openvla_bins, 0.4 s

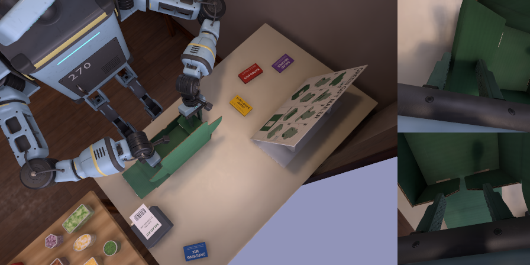R -183 109 997, 10 33 94, 66 68 -31, 57. L -13 -51 1038, 13 60 79, -73 60 -33, 39. Base. Camera 1049, -9 -31 -95

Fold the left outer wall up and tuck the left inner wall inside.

128 128 128 128 128 128 139 123 135 127 128 121 130 111 128 128 128
